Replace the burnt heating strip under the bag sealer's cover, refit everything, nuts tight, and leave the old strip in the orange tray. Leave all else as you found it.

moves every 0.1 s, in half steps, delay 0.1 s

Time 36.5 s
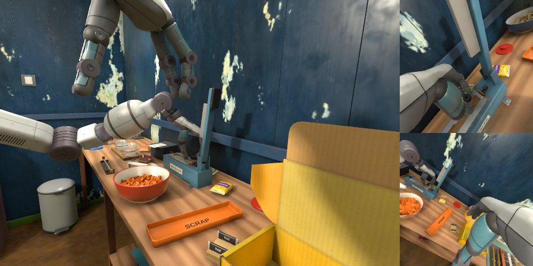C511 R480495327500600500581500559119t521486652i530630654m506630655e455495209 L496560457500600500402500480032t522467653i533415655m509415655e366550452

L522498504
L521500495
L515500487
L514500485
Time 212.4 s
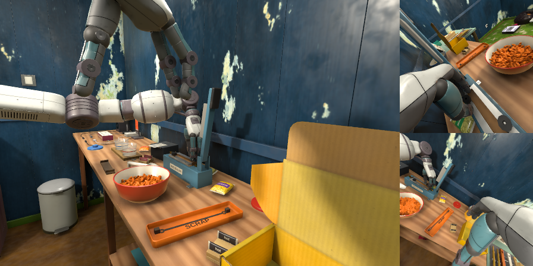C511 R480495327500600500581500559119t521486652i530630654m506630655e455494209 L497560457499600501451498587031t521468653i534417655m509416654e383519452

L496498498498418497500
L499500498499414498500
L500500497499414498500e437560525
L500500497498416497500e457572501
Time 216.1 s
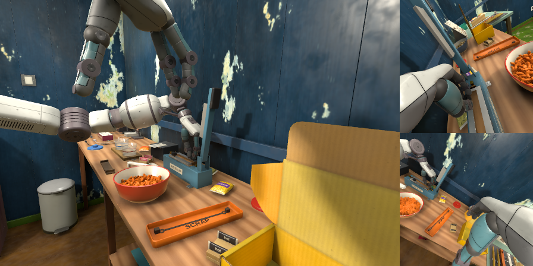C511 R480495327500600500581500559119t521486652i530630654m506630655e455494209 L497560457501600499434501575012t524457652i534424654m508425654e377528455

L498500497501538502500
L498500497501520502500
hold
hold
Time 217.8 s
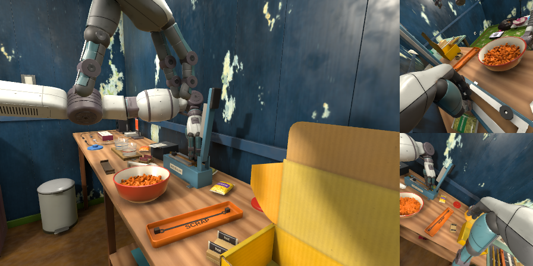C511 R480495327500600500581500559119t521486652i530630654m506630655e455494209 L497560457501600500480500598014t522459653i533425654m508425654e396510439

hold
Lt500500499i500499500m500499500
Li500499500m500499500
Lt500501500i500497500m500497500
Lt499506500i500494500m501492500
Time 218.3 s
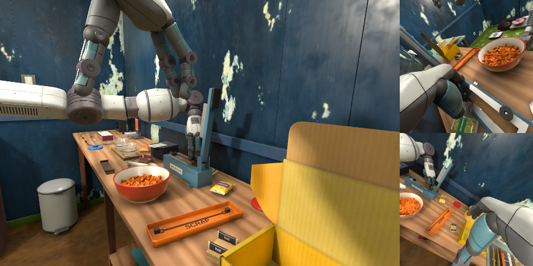C511 R480495327500600500581500559119t521486652i530630654m506630655e455494209 L497560457500600500480500598019t523462653i534423654m507422654e396510439

Lt499507500i500494500m501492500
Lt499505500m501496500
Lt499501500
hold
hold
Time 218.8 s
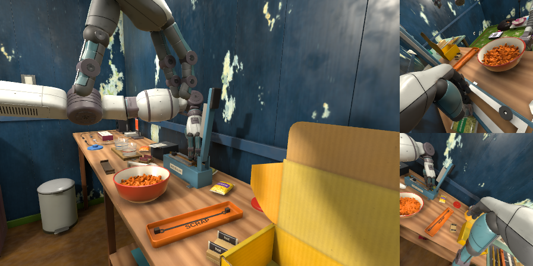C511 R480495327500600500581500559119t521486652i530630654m506630655e455494209 L497560457500600500480500598031t521468653i534417654m509416654e396510439

hold
L500500500500498500500m500501501
L501500502500480500500
L501500502500460500500
L500502503500442500500e414574573
L497500500497428500500
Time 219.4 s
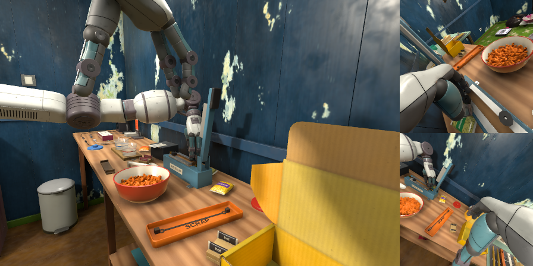C511 R480495327500600500581500559119t521486652i530630654m506630655e455494209 L497560457500600501462499592030t521468653i534417654m509417655e386520449

L496500498497418500500e401568567
L499500498498412497500
L500498497498410497500
L499502496498412497500e445560516
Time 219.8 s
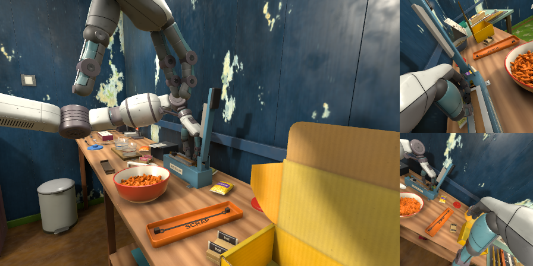C511 R480495327500600500581500559119t521486652i530630654m506630655e455494209 L497560457499600501416499554030t521468653i534417654m509417655e368532461

L500500497499420498500e468562496
L500500497499434498500
L502498499500454497500
L502498499502478499500
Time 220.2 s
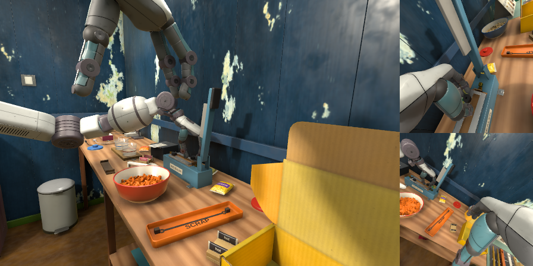C511 R480495327500600500581500559119t521486652i530630654m506630655e455494209 L497560457500600499400500503030t521468653i534417654m509417655e363541460

hold
hold
hold
Lt500498501i500502501m500504500
Lt500494501i500506501m500508500
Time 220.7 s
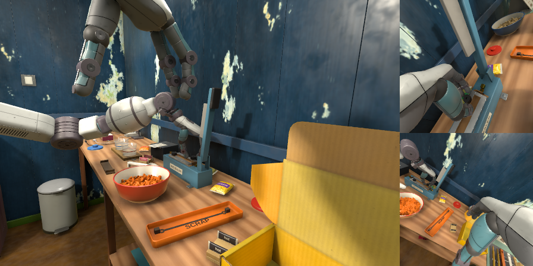C511 R480495327500600500581500559119t521486652i530630654m506630655e455494209 L497560457500600500400500498030t521468653i534417654m509417655e364541460

Lt500491500i500509500m500510499
Lt500490500m500506500
Lt500495499i500502499m500500499
Lt501495498i499505498m500504498
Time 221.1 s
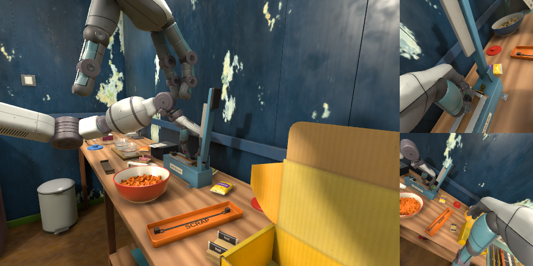C511 R480495327500600500581500559119t521486652i530630654m506630655e455494209 L497560457500600500400500498016t521460654i534423655m509424655e364541460

L498502501t502483494i498511497m500510496
Lt503472489i497517494m499516493
Lt504468487i497519493m499517492
Lm499517492
L498500501500508500500
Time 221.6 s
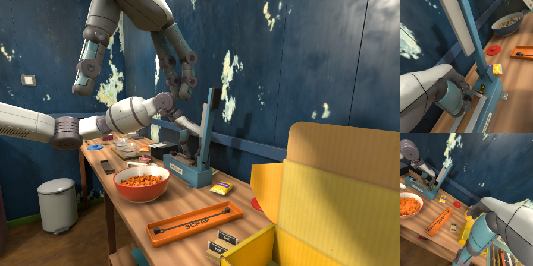C511 R480495327500600500581500559119t521486652i530630654m506630655e455494209 L497560457500600500400500498012t521458652i534425654m509425654e363541460

L498500501500522500500
L500500500500540500500
L500500500500554500500
L499498498500556500500
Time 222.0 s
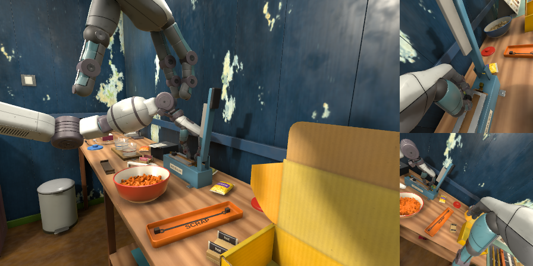C511 R480495327500600500581500559119t521486652i530630654m506630655e455494209 L497560457500600500402500519011t524457652i534425655m509426654e365539460

L498498497500550500500t499471488m499514493
L498498497500536500500
Lt495472488m499512494
hold
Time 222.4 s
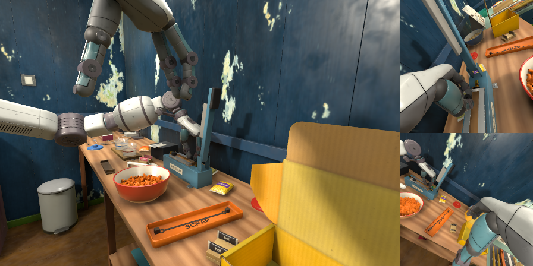C511 R480495327500600500581500559119t521486652i530630654m506630655e455494209 L497560458501600500412500547010t528456652i534423655m508428654e369536458

hold
Lt493472488i497520493
L497498495500512500500
L497498495500526500500
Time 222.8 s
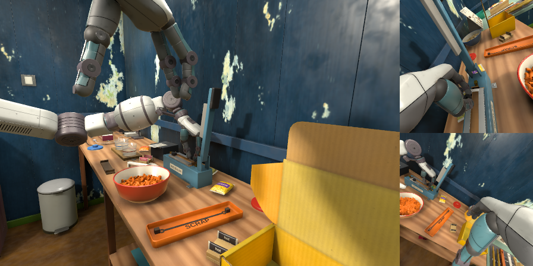C511 R480495327500600500581500559119t521486652i530630654m506630655e455494209 L497560457501600500413500549010t527456652i533423655m507428654e369536458

L499498496500542500500
L498498497501556502500t492473489
L497498495501560502500
L497498495500552500500
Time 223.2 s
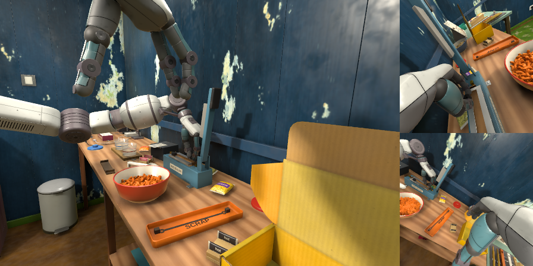C511 R480495327500600500581500559119t521486652i530630654m506630655e455494209 L497560458501600500435500576010t527456652i533423655m507428654e378529454

L497498495500536500500t491473488
L497498495501520502500
hold
Lt490473489i498519494m501511495
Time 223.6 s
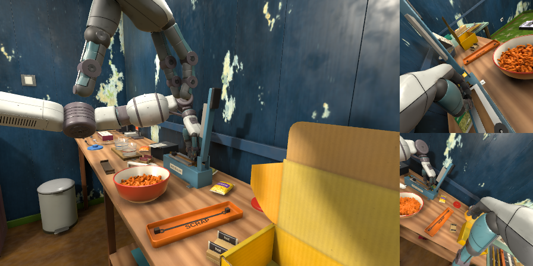C511 R480495327500600500581500559119t521486652i530630654m506630655e455494209 L497560458501600500447500585010t526457652i533424655m507428654e383525451

hold
L495498496498512501500
L495500496500532500500t490474489i497516494
L495500496501546502500t490475490m500510495
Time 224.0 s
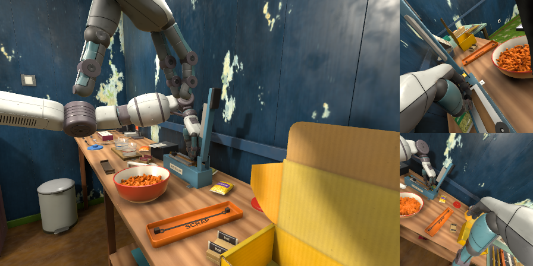C511 R480495327500600500581500559119t521486652i530630654m506630655e455494209 L497560457501600500455501590011t524457653i534425655m508427654e386522448

L497500495501550502500t490477490i498514495
L495500496501540502500i498514495
L495500496501522502500
Lt490475490
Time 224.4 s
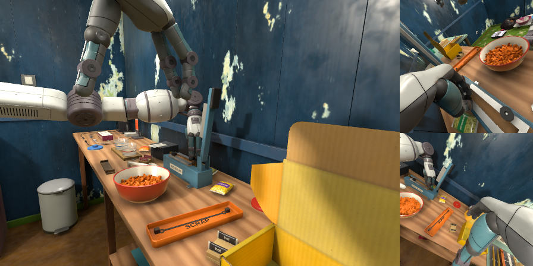C511 R480495327500600500581500559119t521486652i530630654m506630655e455494209 L498560457501600500479501598011t523458652i534426655m508428654e396510439

Lt491473489i498514495m501510495
Lt491472489i497515495m501511495
Lt495486495i499508497m500506497
Lt501500500i499500500m499500500
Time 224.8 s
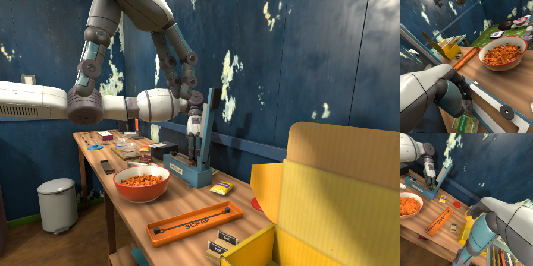C511 R480495327500600500581500559119t521486652i530630654m506630655e455494209 L498560457501600500479500598011t523459653i534426655m508427654e397510439

Lt500501500i500499500
Li500499500m500499500
Lt499500500i500499500m500498500
Lt499500500i500499500
Lt499504500i500495500m501493500
Lt498509500i500493500m502488501
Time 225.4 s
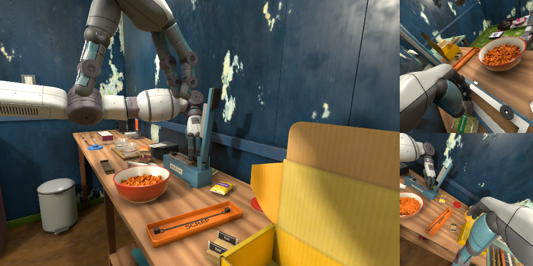C511 R480495327500600500581500559119t521486652i530630654m506630655e455494209 L497560457500600500480500598015t524461653i534423655m507427654e397509438

Lt498508500m502486501
Lt498503500m502488501
Lm501499500
Lm500503500
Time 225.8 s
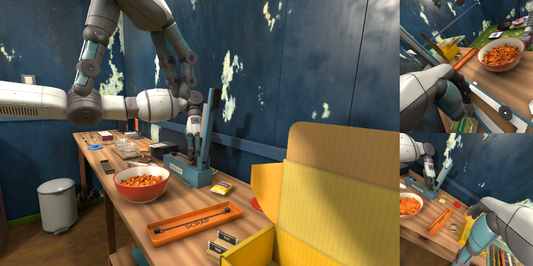C511 R480495327500600500581500559119t521486652i530630654m506630655e455494209 L497560457500600500481500598034t522468653i534417655m509412654e397510439

Lm500504500
hold
Lm500501500
hold
L501500502500488500500
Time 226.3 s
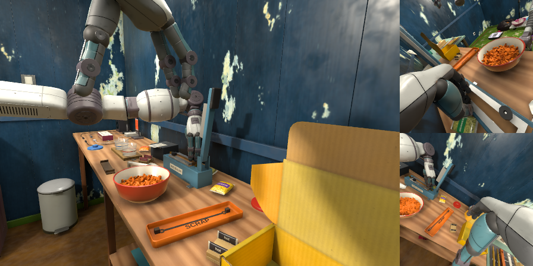C511 R480495327500600500581500559119t521486652i530630654m506630655e455494209 L497560457500600500481500598031t521468653i534417655m509416654e397510439

L501500502500470500500
L497502502500452500500e428576565
L498500501499434498500
L497500500499422498500
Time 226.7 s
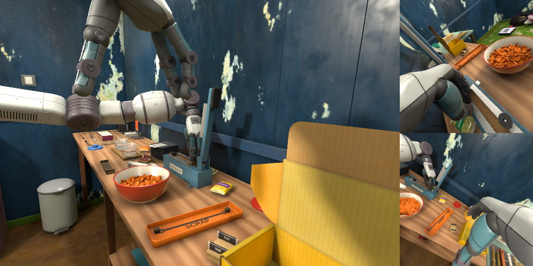C511 R480495327500600500581500559119t521486652i530630654m506630655e455494209 L497560457499600501456499590031t521468653i534417655m509416654e384523450

L498500497497414500500
L499500498499410498500e417562546
L499500498499412498500
L499500498498416497500
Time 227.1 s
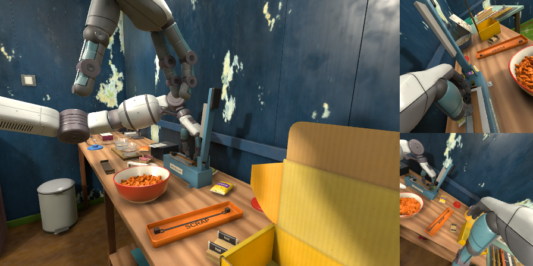C511 R480495327500600500581500559119t521486652i530630654m506630655e455494209 L497560457499600501412498547031t521468653i534417655m509416654e368536459

L500500497498426497500
L500500497500442497500
L500500497502466499500
hold
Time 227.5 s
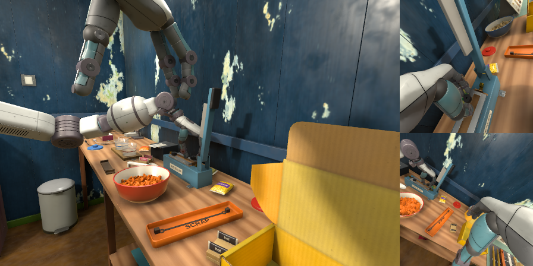C511 R480495327500600500581500559119t521486652i530630654m506630655e455494209 L497560457500600500400500500031t521468653i534417655m509416654e363540461

hold
hold
hold
Lt500499500i500502500m500502500
Lt500496500i500506500m500505500
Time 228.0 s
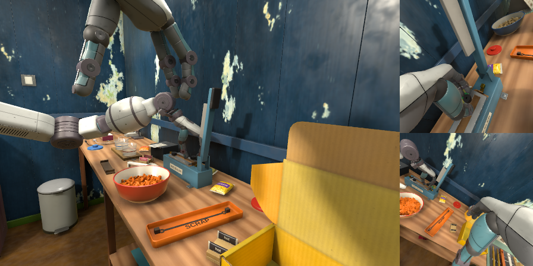C511 R480495327500600500581500559119t521486652i530630654m506630655e455494209 L497560457500600500400500498030t521468653i534417655m509417654e363540461

Lt500492500i500509500m500508500
Lt500490500i500506500m500510500
Lt500496500i500501499m500500499
Lt501496498i499504498m499503498
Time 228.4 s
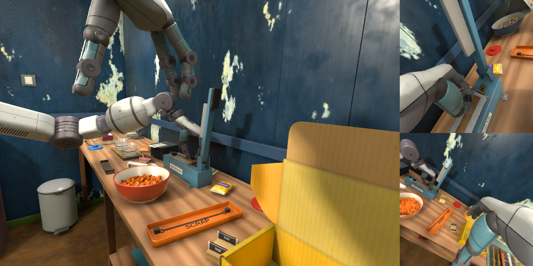C511 R480495327500600500581500559119t521486652i530630654m506630655e455494209 L497560457500600500400500498017t521461653i534423655m509422655e363540461

Lt502484493i498510496m499508495
Lt503476490i497515495m499514494
Lt503474490i497516495m499514494
Lt502481493i498513496m500510496
L500498500500502500500t501483495i498511497m500509497
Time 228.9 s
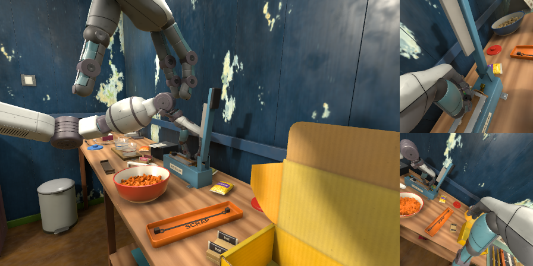C511 R480495327500600500581500559119t521486652i530630654m506630655e455494209 L497560457500600500400500498014t522458652i534424654m508424653e363540461

L498498501500516500500t501480493i498513496m500510496
L498498501500532500500t501480493i498512496
L498498501500548500500i498513495
L498498501500558500500t501476491i498515495m499512495
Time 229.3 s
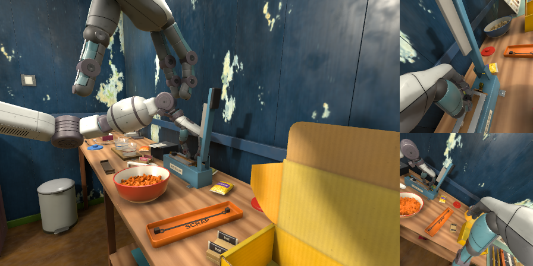C511 R480495327500600500581500559119t521486652i530630654m506630655e455494209 L497560457500600501402500519014t524458652i534423655m509424654e364539460

L500498500500554500500t500474489i497518493m499513494
L499498498500544500500
L498498497498526501500t497473489i497520493m500512495
Li497521493
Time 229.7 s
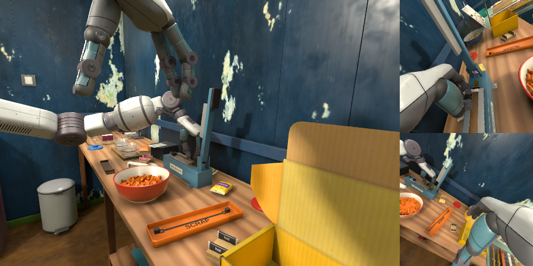C511 R480495327500600500581500559119t521486652i530630654m506630655e455494209 L497560457500600500412500547011t527456651i534423655m508427653e369536459

hold
hold
L498498497500518500500t494473489
L498500497500534500500
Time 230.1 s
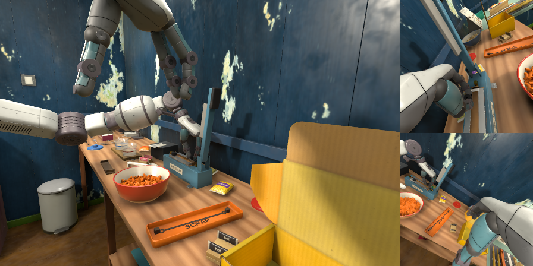C511 R480495327500600500581500559119t521486652i530630654m506630655e455494209 L497560458500600500414500551011t527456651i534423655m508427653e370535458

L498500494500550500500
L497498495500560500500t492474489
L497498495500556503500
L495498493500546503500t488475489i497522492m501508496
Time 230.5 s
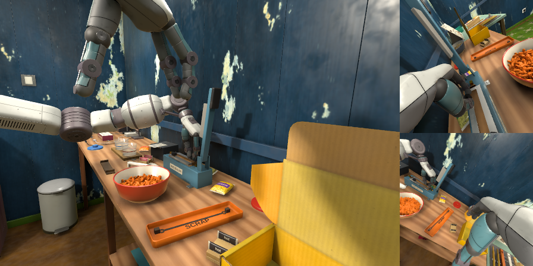C511 R480496327500600500581500559119t521486652i530630654m506630655e455494209 L497560458501600500438501578009t531455651i533422655m507430653e379528453

L494498492501528502500
L493498493t484475489m501505497
hold
Lt482475489
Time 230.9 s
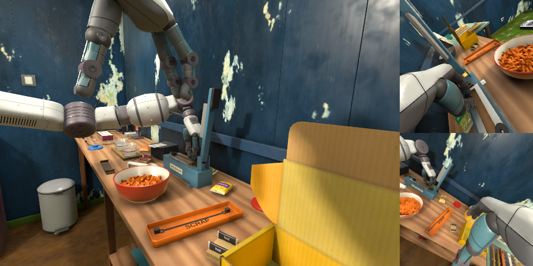C511 R480495327500600500581500559119t521486652i530630654m506630655e455494209 L498560458501600500446500584008t532455651i533422655m508431652e383525451

Lt492481493i499517494m500503498
Lt495493498i500506498m500501499
Lt500501500i500499500m500499500
hold
Lt499501500i499500500m501499500
Lt498502500i499500500m501498500
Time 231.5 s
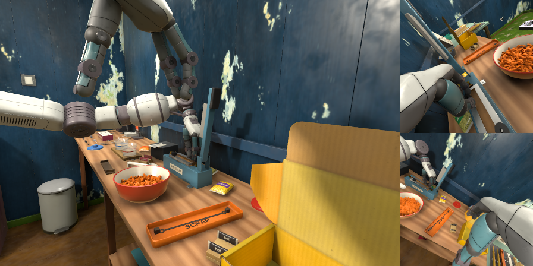C511 R480496327500600500581500559119t521486652i530630654m506630655e455494209 L498560458501600500447500585011t533456651i532420655m507431652e383524451

Lt498504500i500498500m501496500
Lt495510501i500495499m501487501
Lt492510502i501495499m502484502
Lt492506501m502482502
Lt494502501i501500500m503483503
